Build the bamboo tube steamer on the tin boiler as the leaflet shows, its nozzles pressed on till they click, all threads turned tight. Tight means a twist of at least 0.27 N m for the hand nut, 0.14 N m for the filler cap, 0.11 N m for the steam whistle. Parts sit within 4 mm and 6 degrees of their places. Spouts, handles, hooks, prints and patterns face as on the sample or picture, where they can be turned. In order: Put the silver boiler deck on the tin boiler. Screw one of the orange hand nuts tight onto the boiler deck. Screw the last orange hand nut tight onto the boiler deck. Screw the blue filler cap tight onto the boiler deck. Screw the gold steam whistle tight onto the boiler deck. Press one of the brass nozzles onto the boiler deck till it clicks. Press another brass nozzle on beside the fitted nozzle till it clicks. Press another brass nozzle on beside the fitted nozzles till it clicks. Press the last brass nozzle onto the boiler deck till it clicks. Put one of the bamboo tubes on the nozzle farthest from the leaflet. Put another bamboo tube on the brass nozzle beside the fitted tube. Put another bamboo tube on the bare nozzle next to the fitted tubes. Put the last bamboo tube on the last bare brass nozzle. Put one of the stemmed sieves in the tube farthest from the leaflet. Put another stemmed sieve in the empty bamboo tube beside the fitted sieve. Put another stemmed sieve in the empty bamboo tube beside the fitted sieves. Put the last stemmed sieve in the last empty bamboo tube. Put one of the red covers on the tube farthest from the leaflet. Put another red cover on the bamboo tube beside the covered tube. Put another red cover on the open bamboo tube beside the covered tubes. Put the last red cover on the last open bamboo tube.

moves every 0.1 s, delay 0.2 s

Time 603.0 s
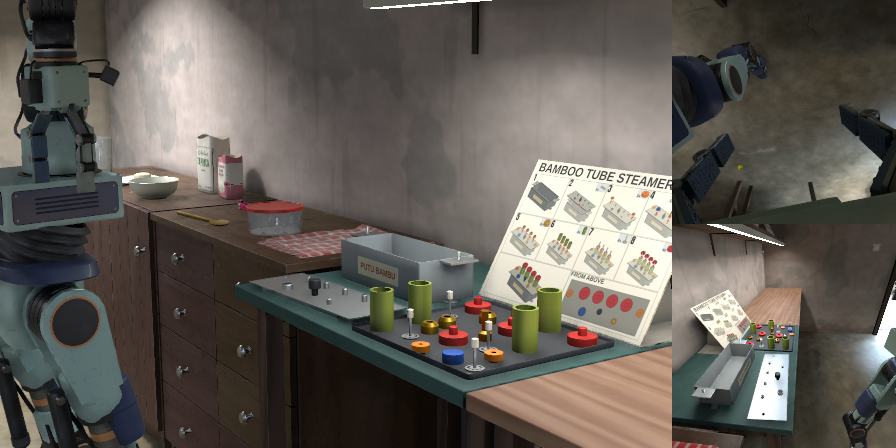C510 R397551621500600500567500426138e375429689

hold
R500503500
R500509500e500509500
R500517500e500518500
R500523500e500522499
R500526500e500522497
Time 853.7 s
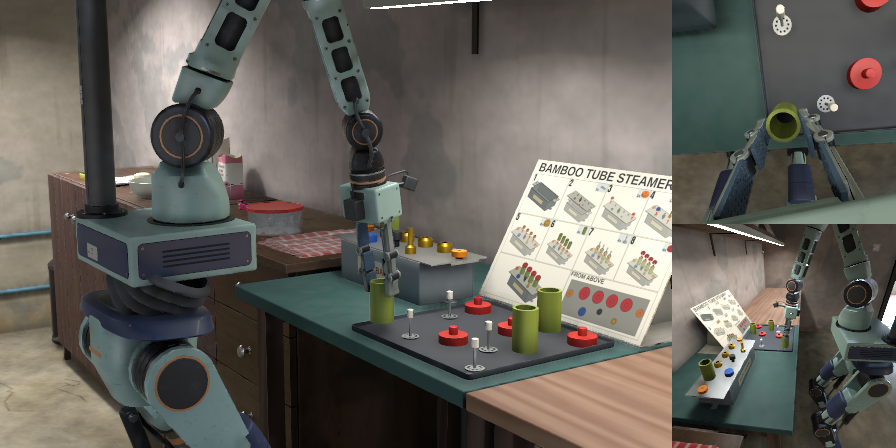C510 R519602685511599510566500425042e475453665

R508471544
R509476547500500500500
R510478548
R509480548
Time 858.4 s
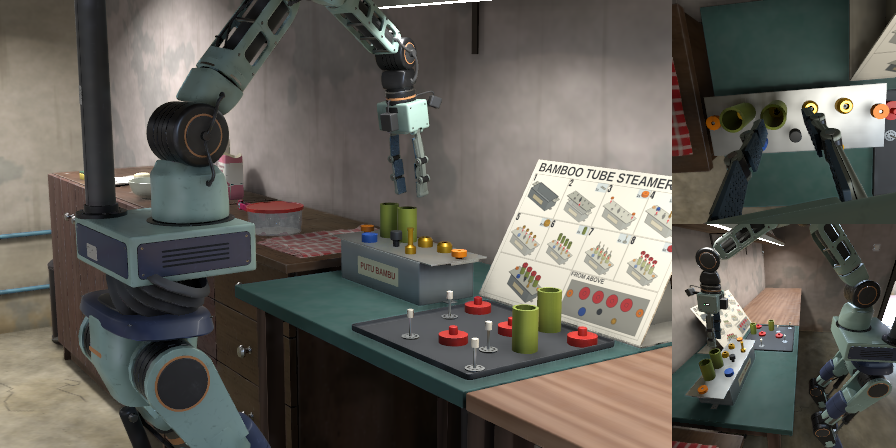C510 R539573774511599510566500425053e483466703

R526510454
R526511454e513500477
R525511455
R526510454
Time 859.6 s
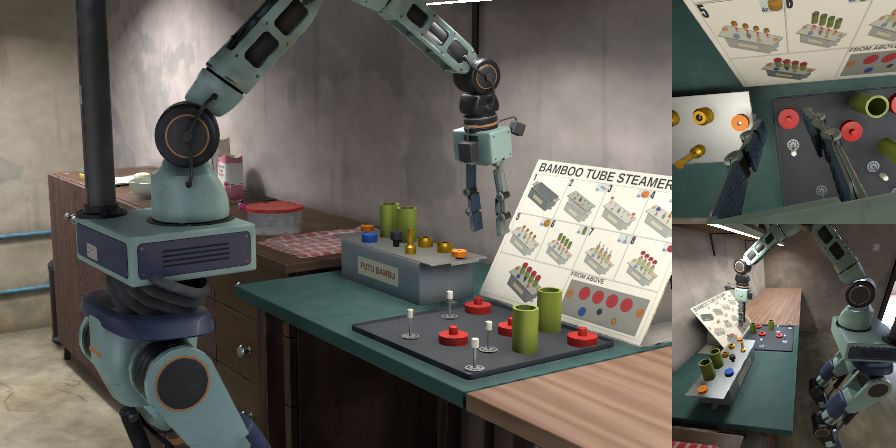C510 R573584715511599510566501425053e497468675

R526510454
R526511455
R522514461
R518517468
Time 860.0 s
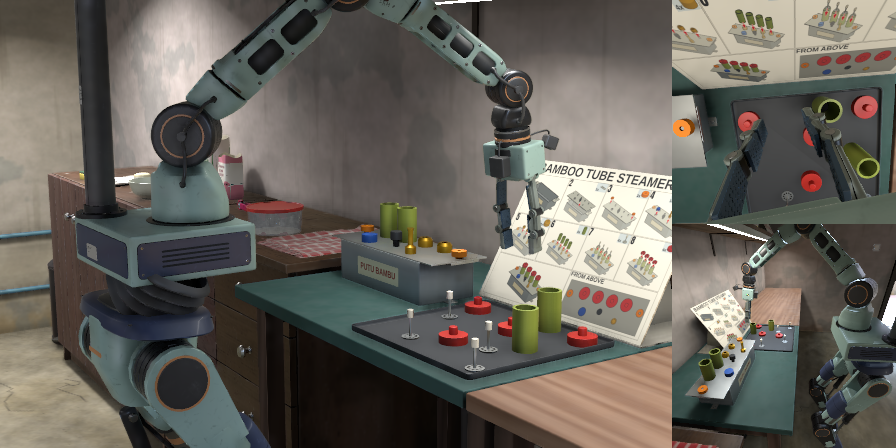C510 R585589694511599510566500425053e504474666

R512519479
R505516491
R502509498
hold
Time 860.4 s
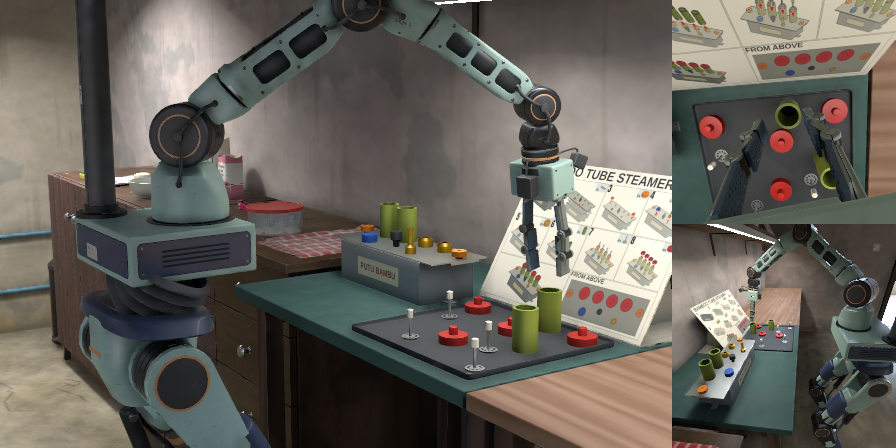C510 R593596680511599511566501425053e510482659

hold
hold
R499506500
R499514500
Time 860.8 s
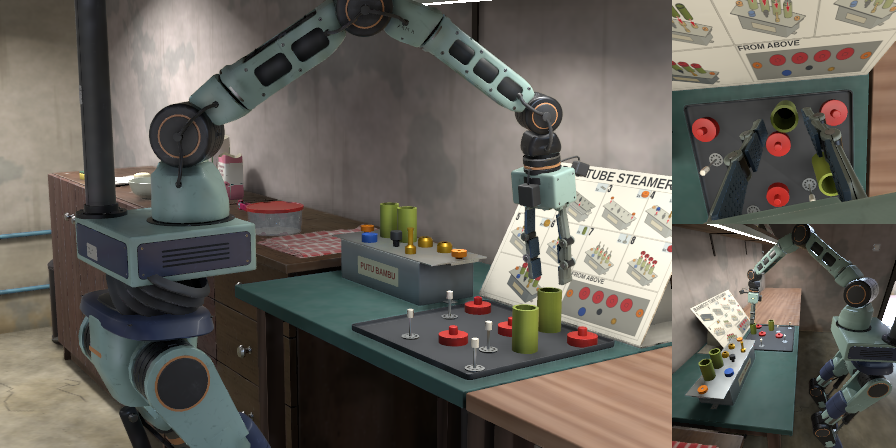C510 R593598680511599510566500425053e511483659

R500519500
R501518500
R500515500
R500510500
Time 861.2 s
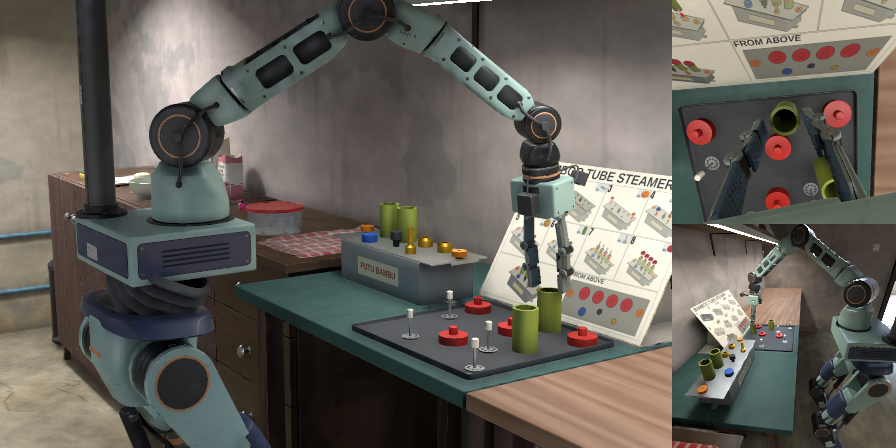C510 R593603680511599510566500425053e512485659

hold
hold
hold
R500500500500500500485
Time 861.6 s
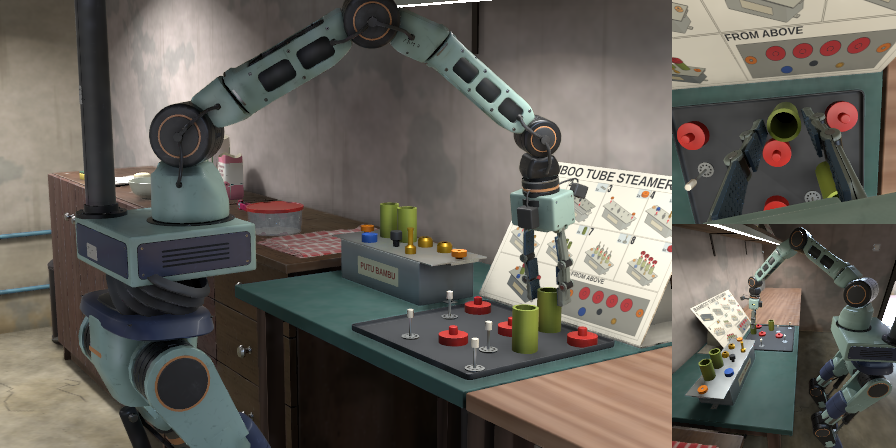C510 R593608680511599510566500425053e514488659

hold
hold
hold
hold
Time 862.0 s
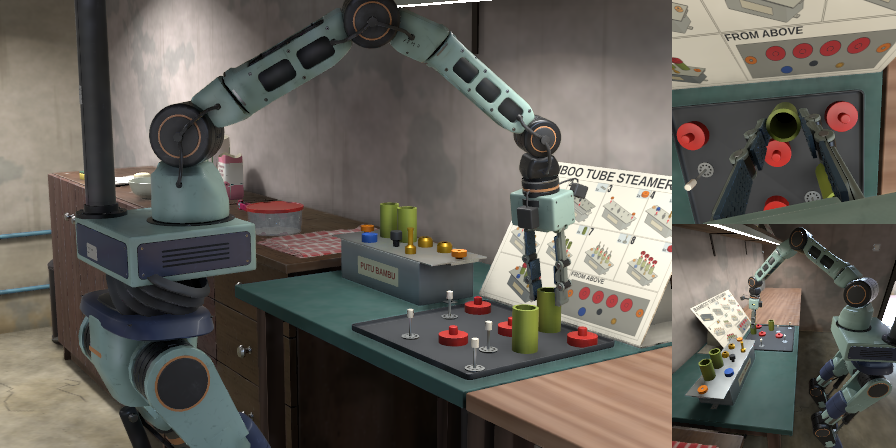C510 R593608680511599510566500425042e514488659

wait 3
R500487500
R499473503
R494461510
R489457520
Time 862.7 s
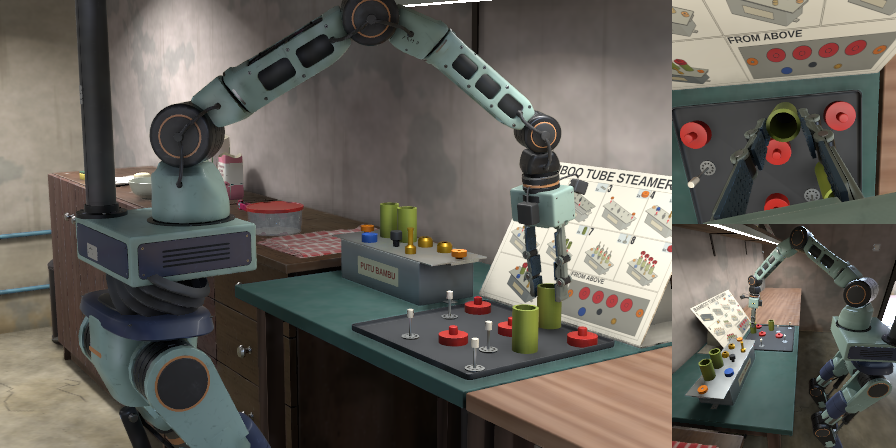C510 R593604680511599510566500425042e513487659

R483461530
R479467538
R476477542
R475483545
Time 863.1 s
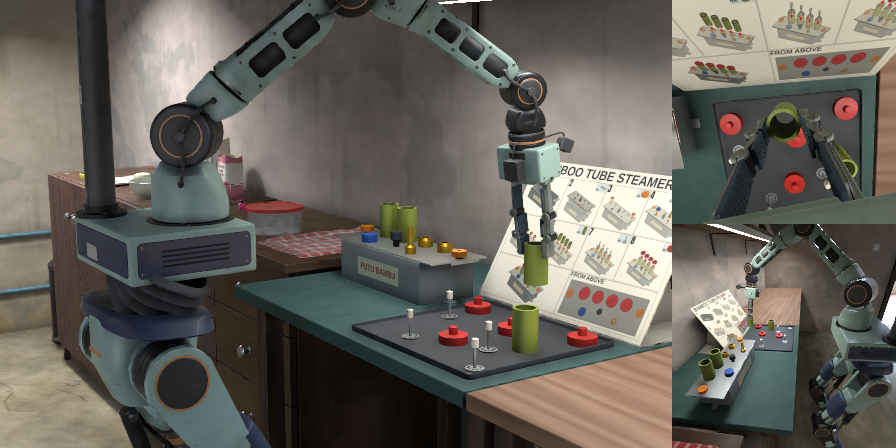C510 R587587690512599510566500425042e505476663

R474488547
R474492548e488491517
R473494548
R474494547
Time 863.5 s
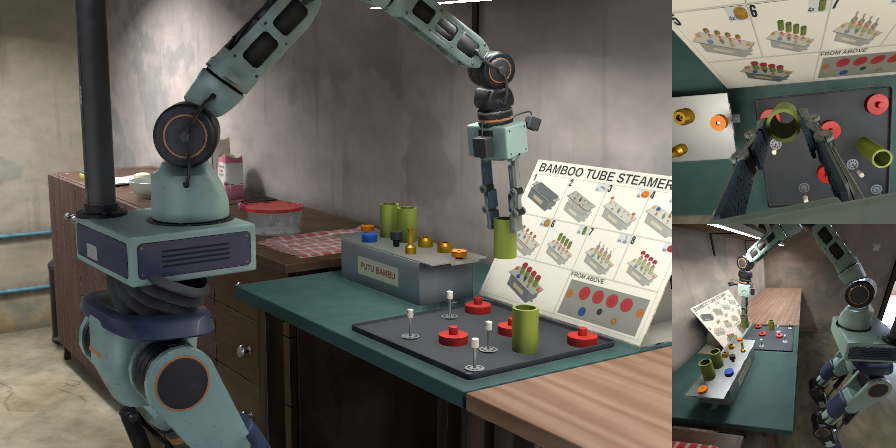C510 R576580710512599510566500425042e497468672

R473494548
R473494548
R473494548
R474494547
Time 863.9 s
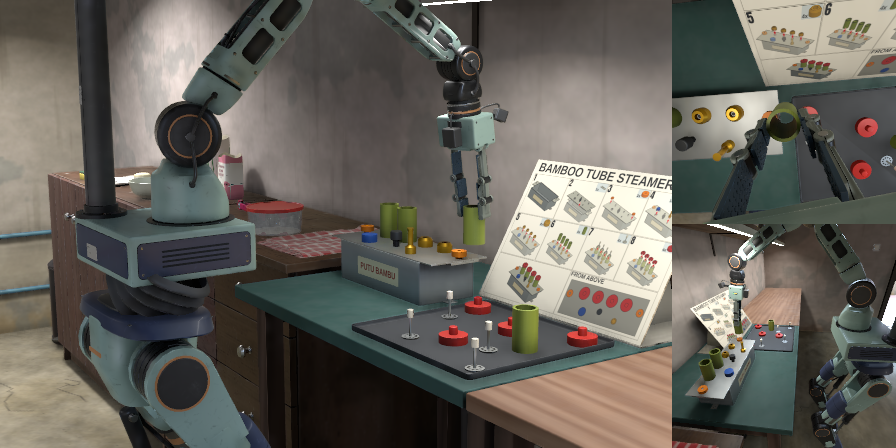C510 R564577731511599510566500425042e492465681

R473494548
R474496546
R476500542
R481505535
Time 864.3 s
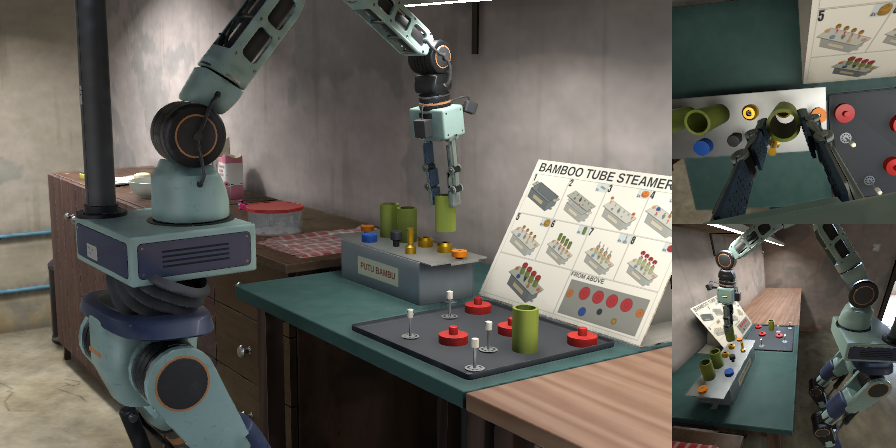C510 R552575752511599510566500425042e487464690

R488511522
R495514510
R499509503
R500502501
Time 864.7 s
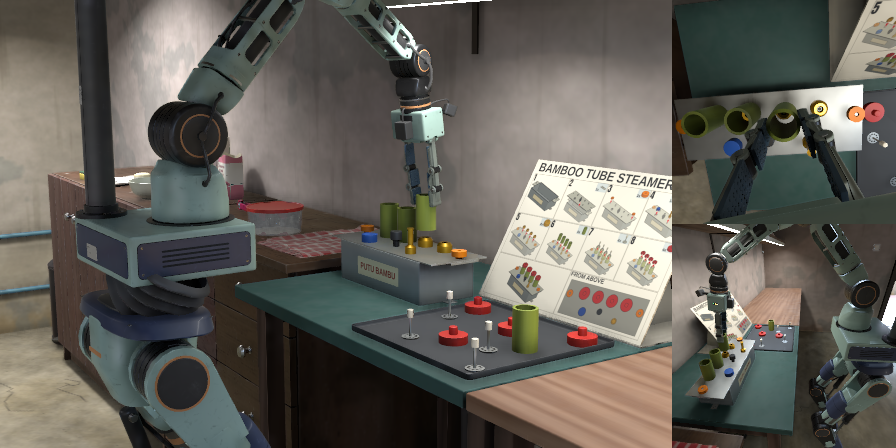C510 R544578765511599510566500425042e486466699

hold
hold
R500505499
R500509499
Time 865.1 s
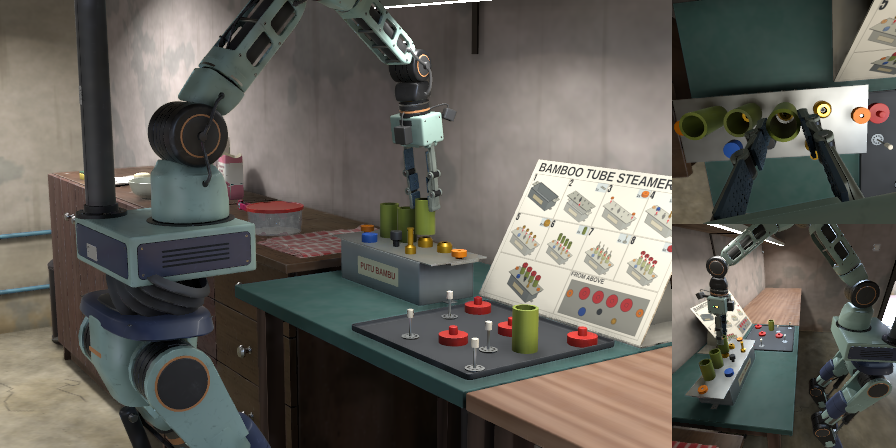C510 R544579766511599510566500425042e486467699

R501511500
R500511500
R500511500
R500509500
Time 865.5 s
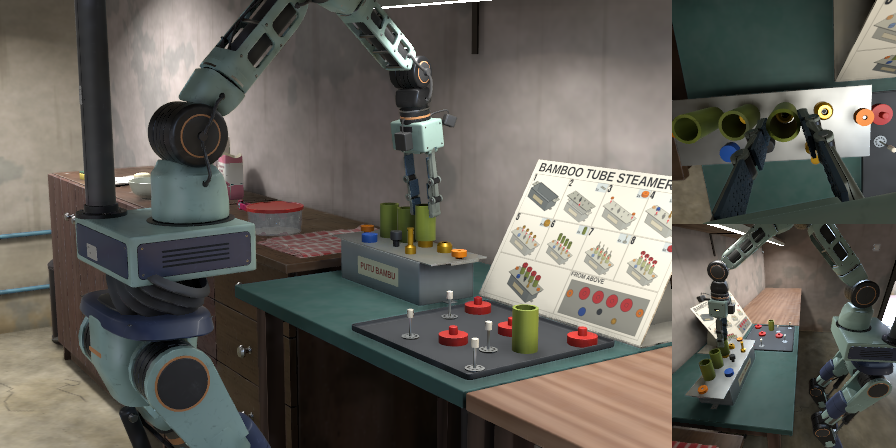C510 R545583765511599510566500425042e487468700

R500505500
hold
hold
R500500500500500500511
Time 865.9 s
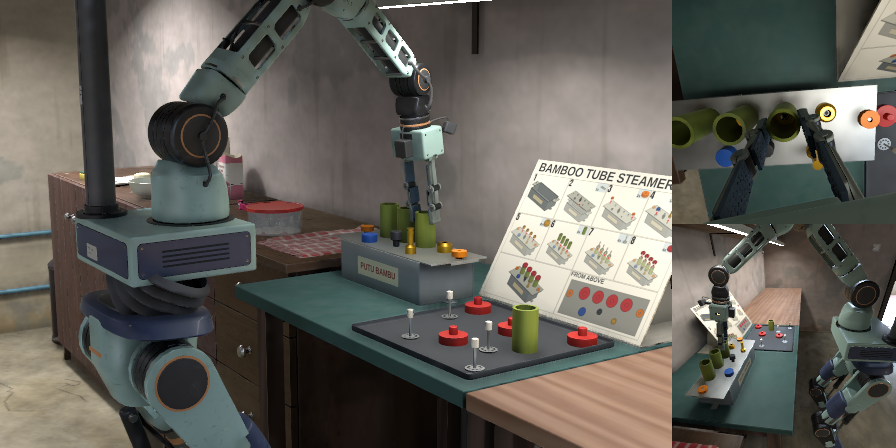C510 R545586766511599510566500425042e488470701

hold
hold
hold
hold
hold
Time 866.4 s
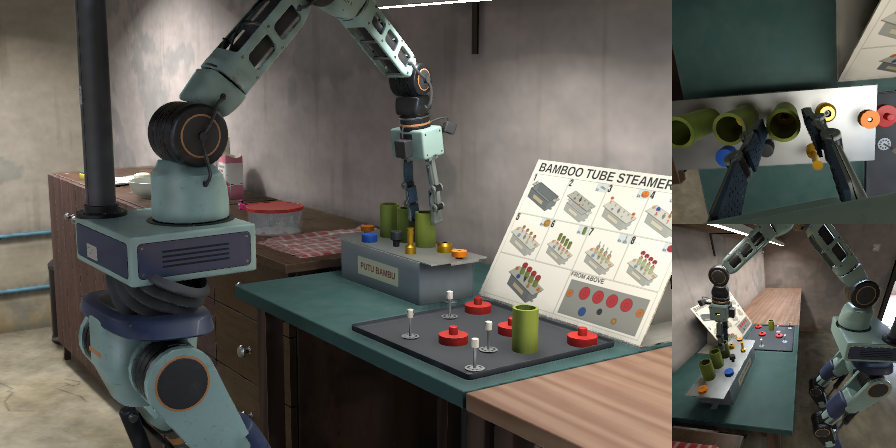C510 R544586765511599510566500425053e488470701

R500488500
R500475499
R502469492
R504471484
R509480470
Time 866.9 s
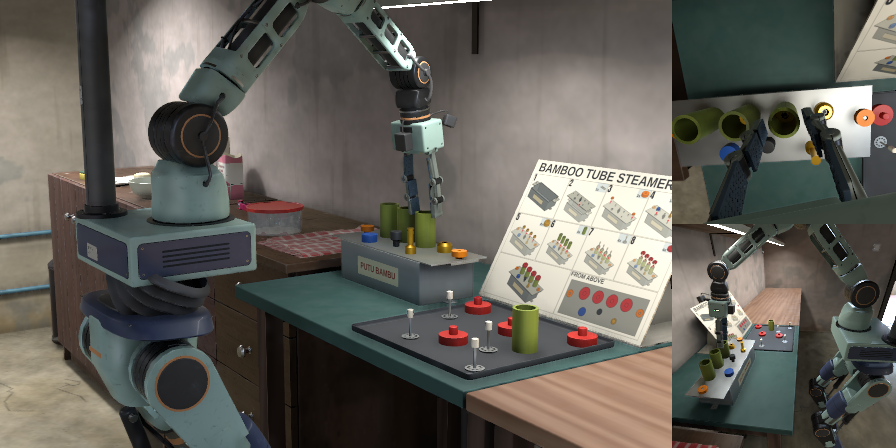C510 R545581765511599510566500425053e487468700

R511492458
R514502451
R514508449
R514510450
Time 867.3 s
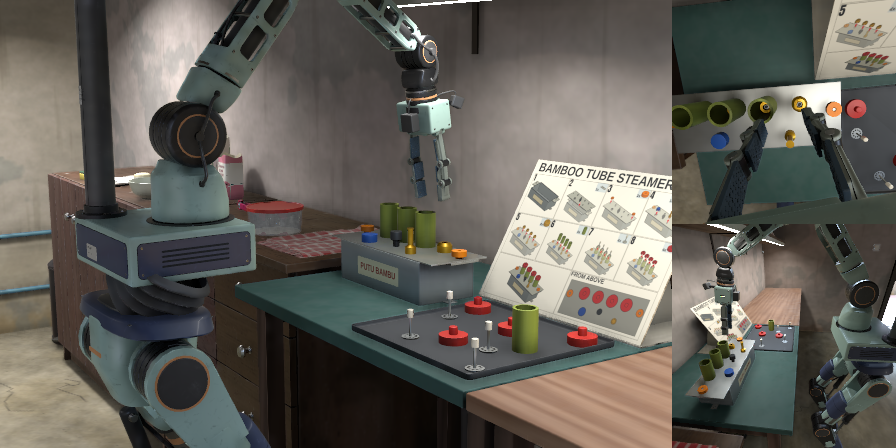C510 R548572753511599510566500425053e484462691

R514510449
R515510447
R515510448e507500476
R514511448
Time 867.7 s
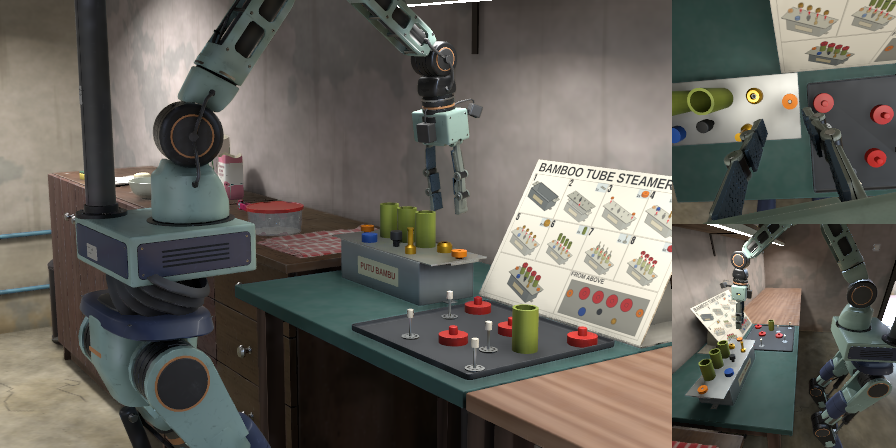C510 R555576730511599511566500425053e484460681

R514511447
R514510448
R514510448
R515510448
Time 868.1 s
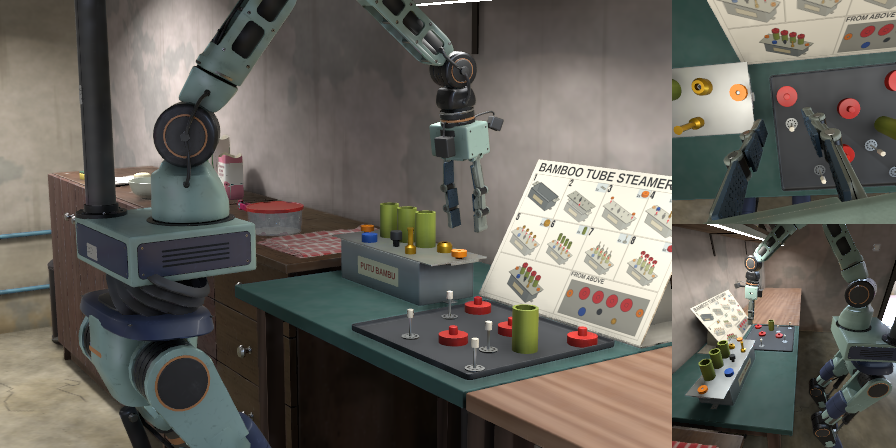C510 R561581707511599511566501425053e487460671

R515510448
R514510449
R513511449
R514510449
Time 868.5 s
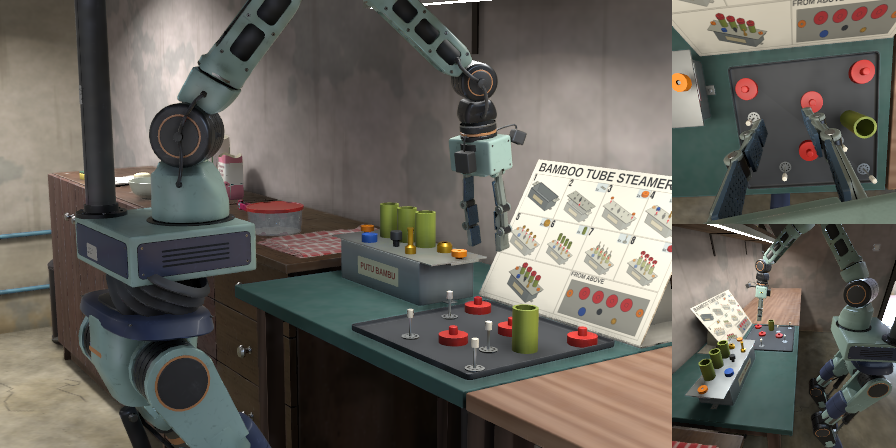C510 R568585684511599511566501425053e491462661

R514511448
R513514453
R511518461
R507518477
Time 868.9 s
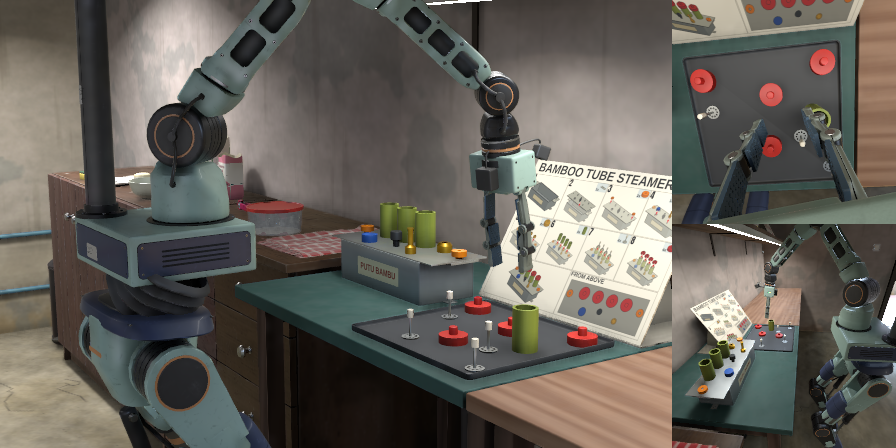C510 R574590662511599511566501425053e495468650

R503516490
R500510497
hold
hold
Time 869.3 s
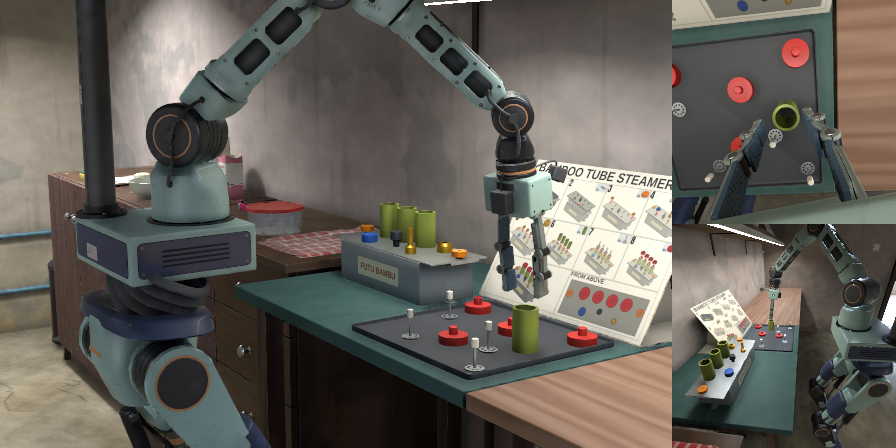C510 R577597650511599511566501425053e500474644

hold
R500507501
R500514500
R500518500
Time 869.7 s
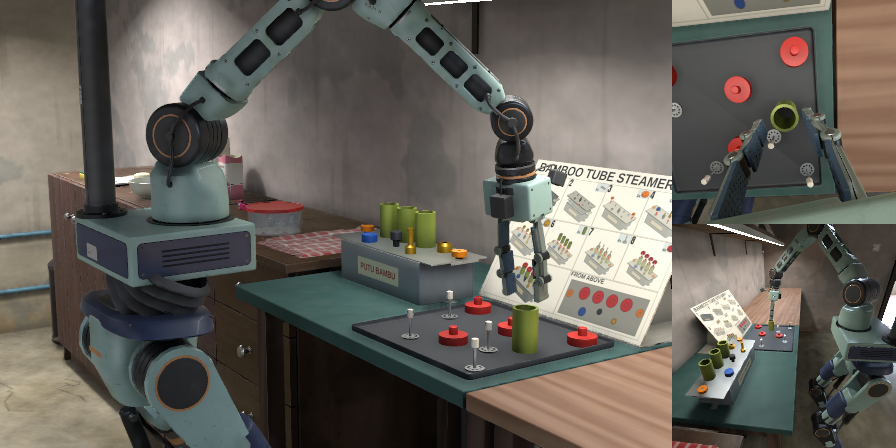C510 R577598650511599510566500425053e500474644

R500517500
R500515500
R500510500
R500505500
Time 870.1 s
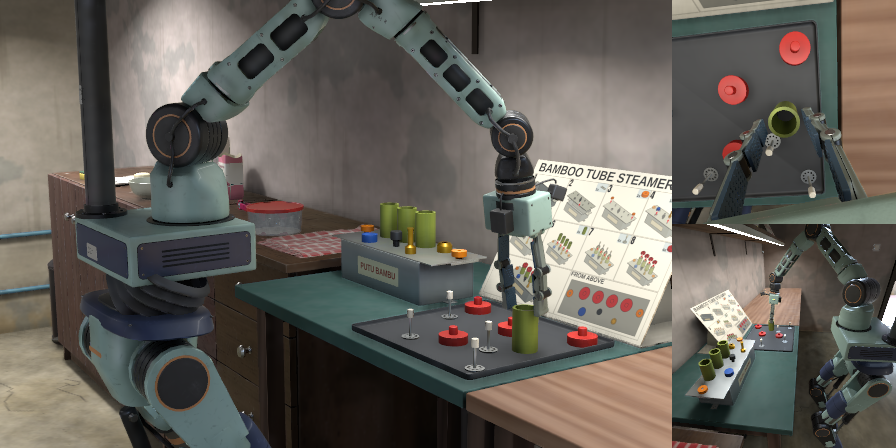C510 R577605650511599510566500425053e503477643

hold
hold
R500500500500500500485
hold
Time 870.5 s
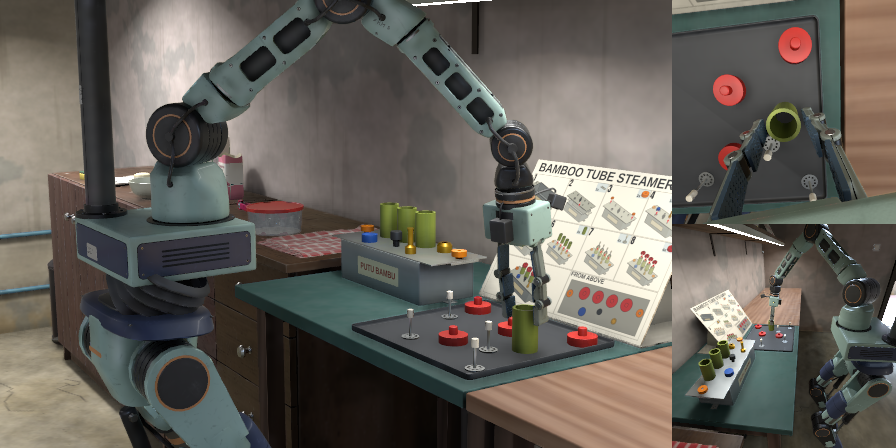C510 R577608650511599510566500425053e504479643

hold
hold
hold
hold
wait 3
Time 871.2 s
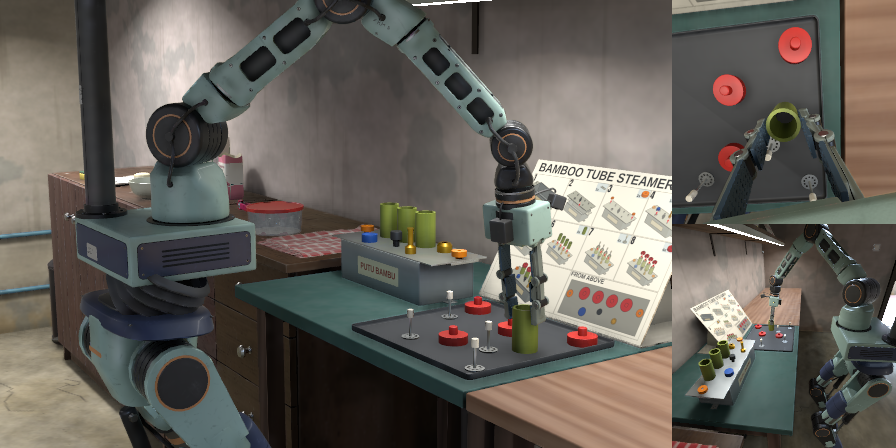C510 R577608650511599510566500425042e504479643

hold
R500487502
R499472505
R496463516
R493463528
R492468541
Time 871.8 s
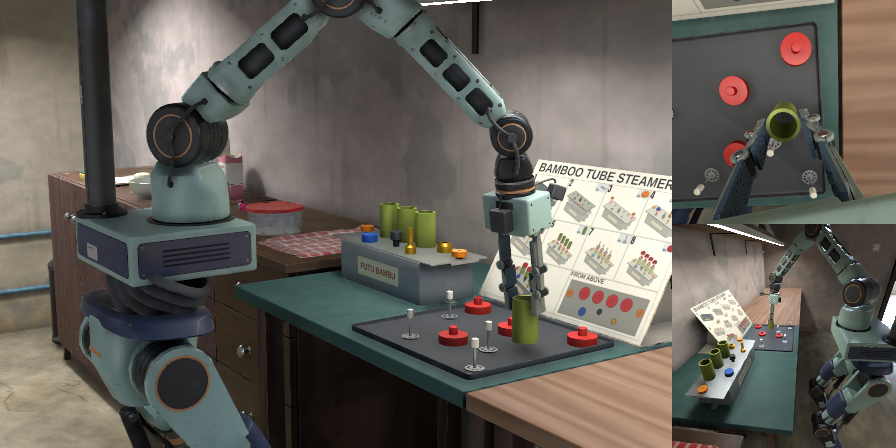C510 R577602651512599510566500425042e502475644

R489477548
R488484552
R488488553
R488490553
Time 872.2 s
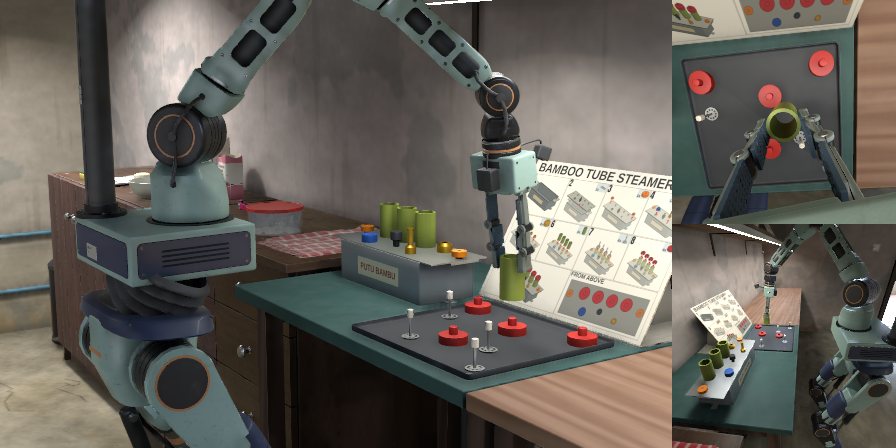C510 R573588667512599510566500425042e494466654

R488491554
R488491553
R488491553
R488490554e495498519
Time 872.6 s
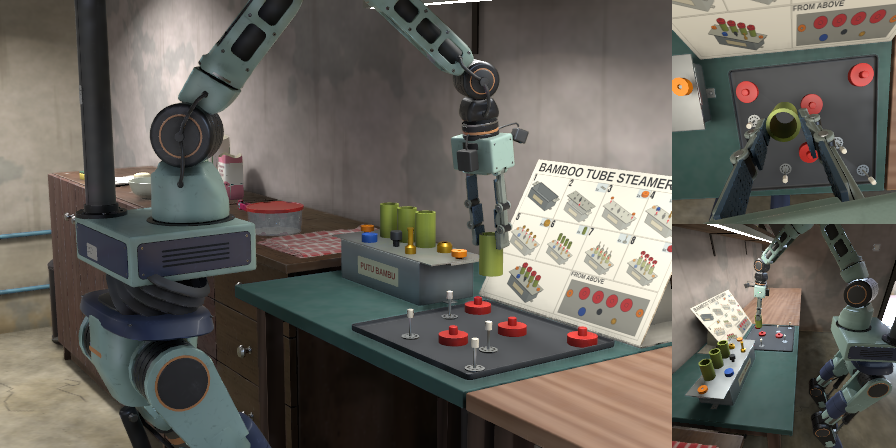C510 R568584691511599510566500425042e491462665

R488490555
R488491553
R487491554
R488490553
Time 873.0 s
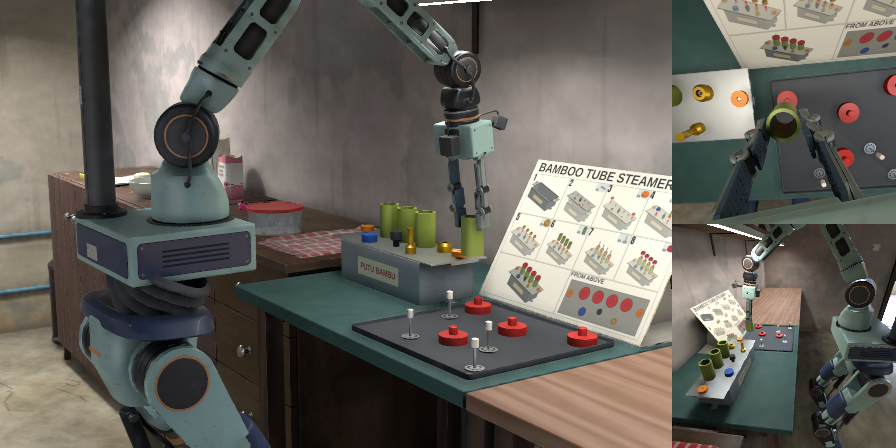C510 R562579715511599510566500425042e488461675

R488491553
R489496548
R491503538
R494509525
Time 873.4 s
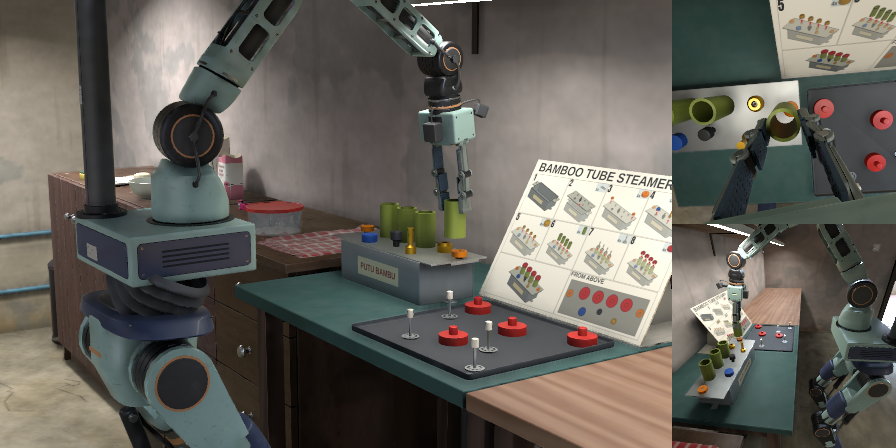C510 R556575739511599510566500425042e487462685

R498513511
R500510503
hold
hold
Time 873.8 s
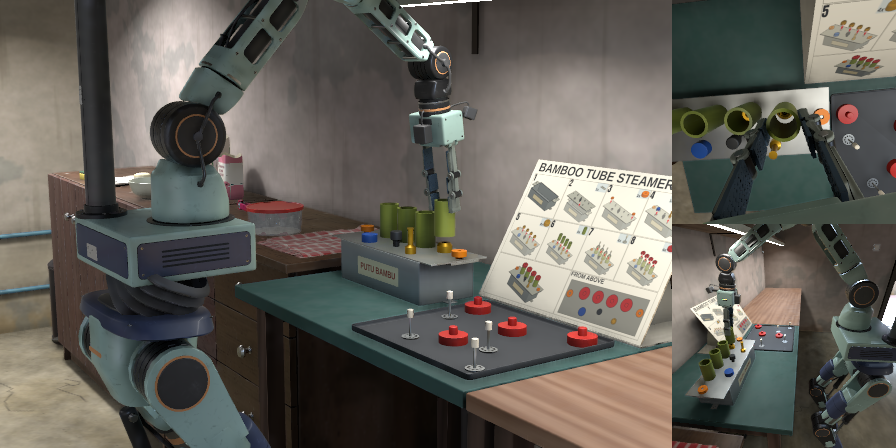C510 R553579751511599510566500425042e488465692

R500504500
R500509500
R500512500
R500511500
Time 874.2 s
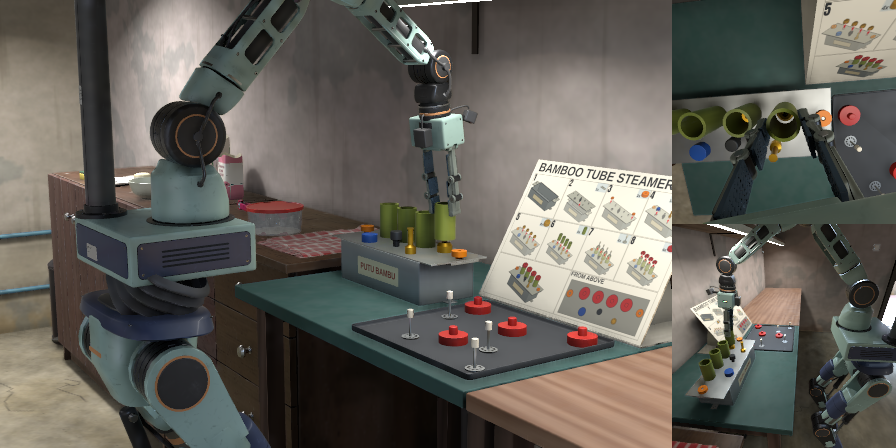C510 R553580751511599510566500425042e489466692

R500510500
R500509500
hold
R500501500
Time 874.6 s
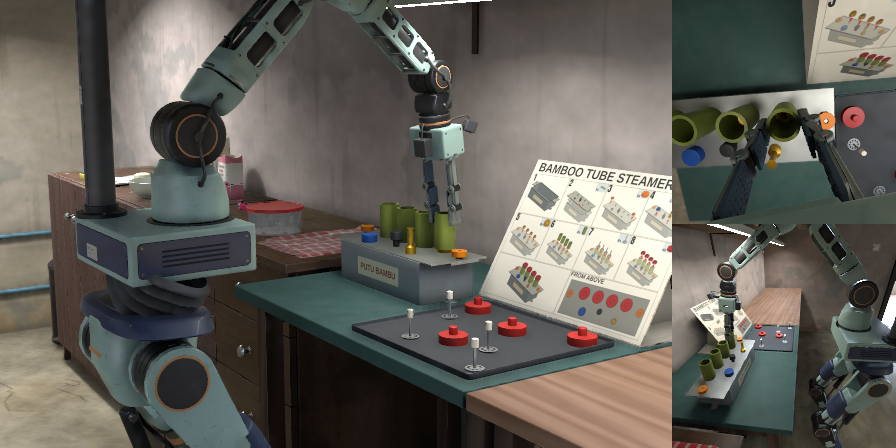C510 R553585751511599510566500425042e491468693

hold
hold
R500500500500500500511
hold
hold
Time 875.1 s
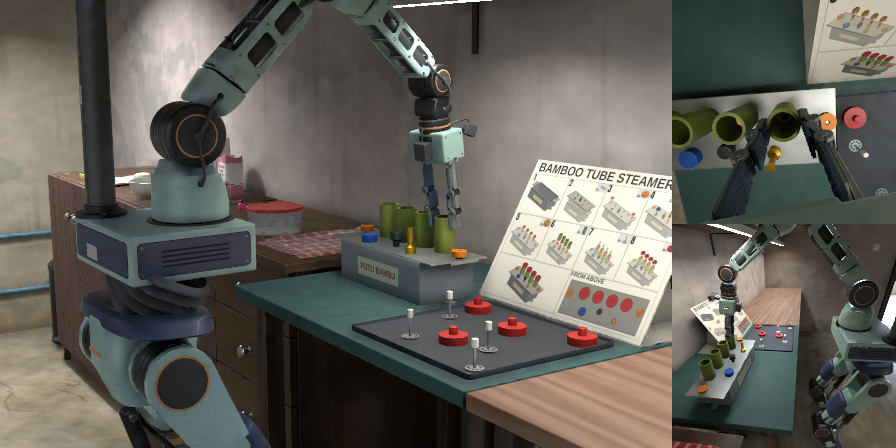C510 R553586751511599510566500425042e491468693

hold
hold
hold
R500488500
R500476499
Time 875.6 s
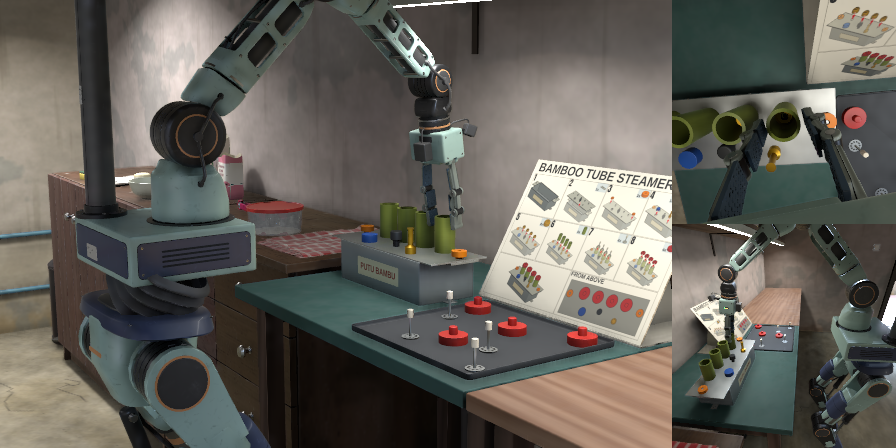C510 R553586751511599510566500425053e491468693

R499471495
R499475488
R499488476
R499500464501500499470
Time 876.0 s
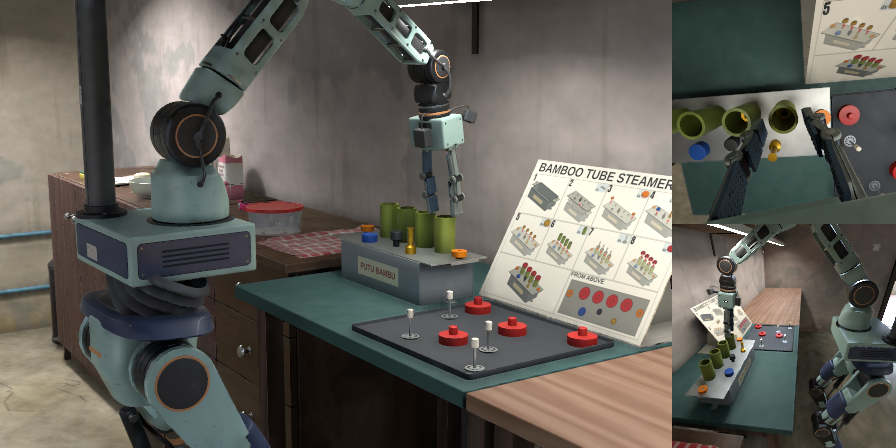C510 R553578750511599510566500425053e488465691

R499513458
R498520454501500499500
R498524453501500498500
R498524454502500498500
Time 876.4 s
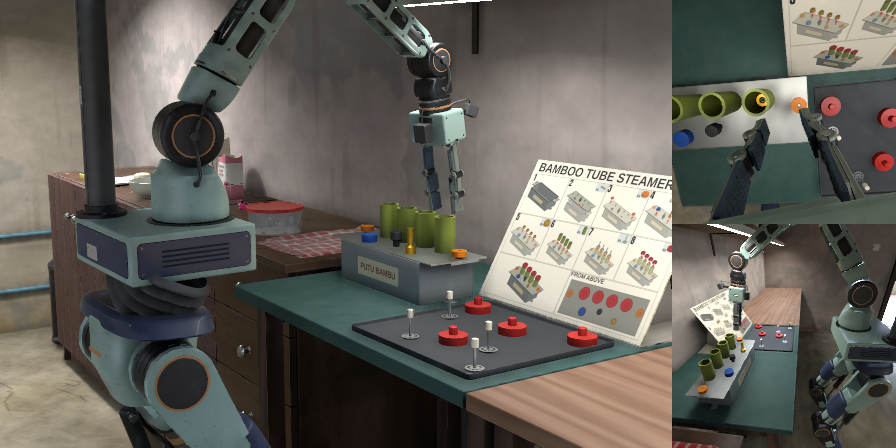C510 R553577736512599511566500425041e484460683

R498526456
R499528458501500499500
R498532464501500498500
R498532474
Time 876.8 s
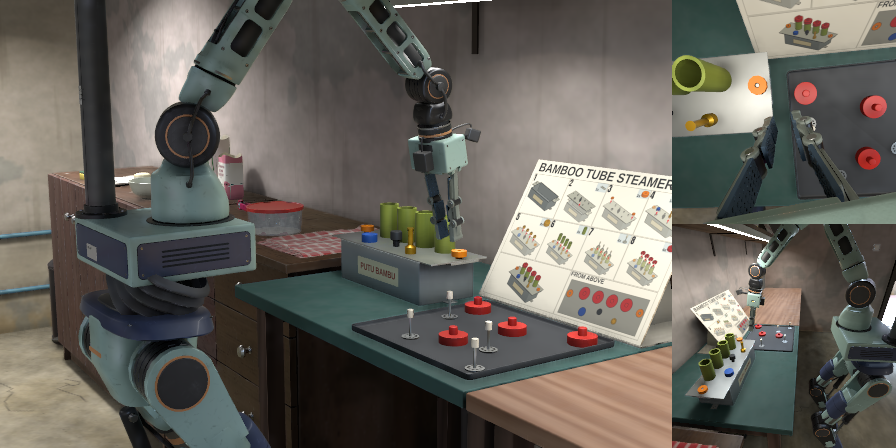C510 R552588715515598514566501425023e485459674

R499528485
R500519494
R500509498
hold
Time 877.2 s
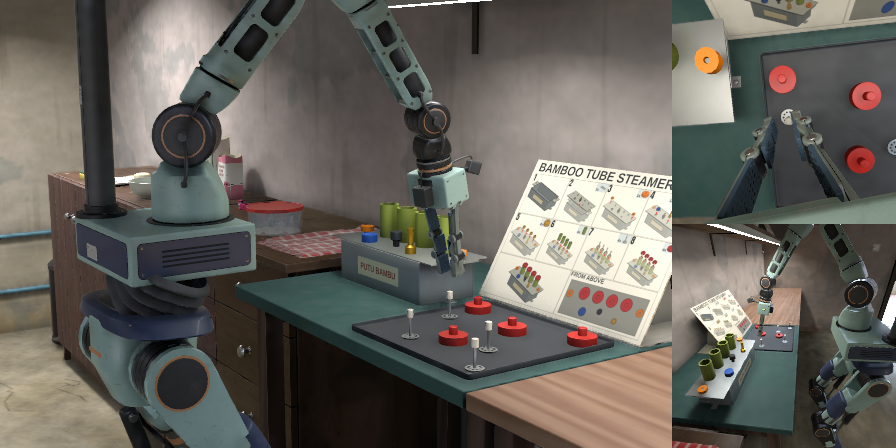C510 R552601703517597515567500425023e492463669

hold
R500500501
R500501501
R500507500
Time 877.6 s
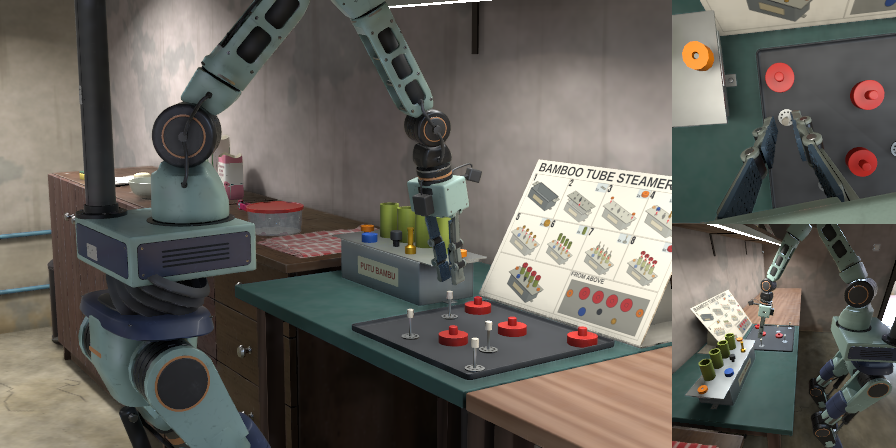C510 R552604703517597515566500425023e493464669

R500513500
R500514500
R501511500
hold
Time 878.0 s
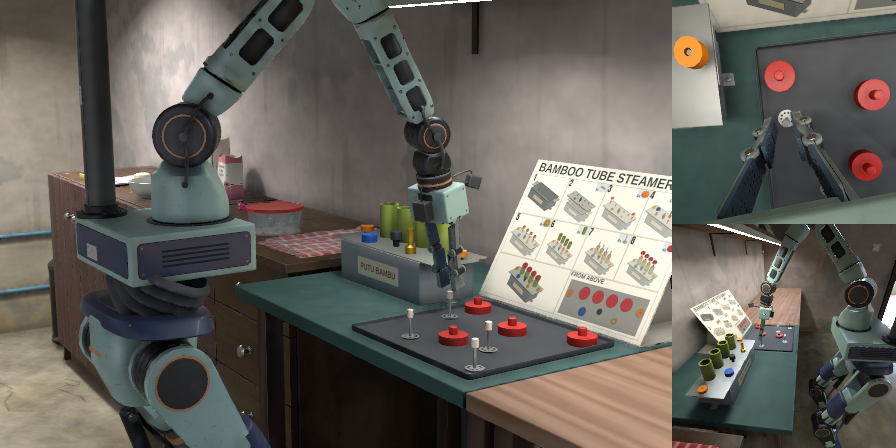C510 R552608703516598515567500425023e495466670

R500501500
R499500500500500500485
hold
hold
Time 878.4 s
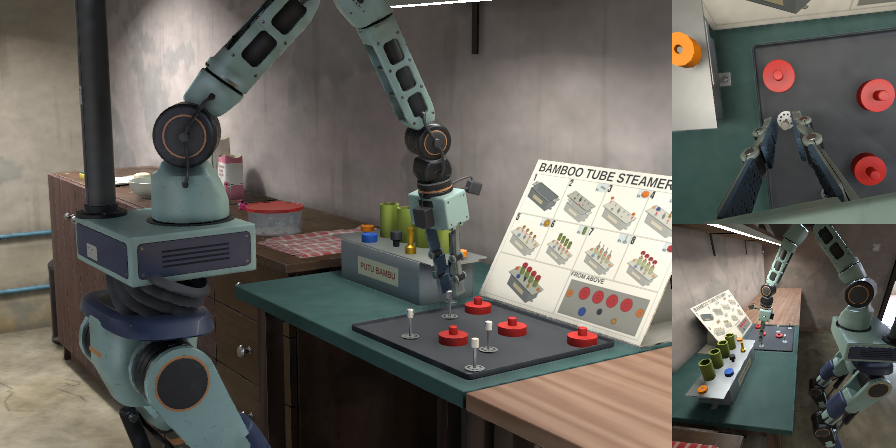C510 R552610703517597515566500425023e497467670

hold
hold
hold
R500488500
R500474501
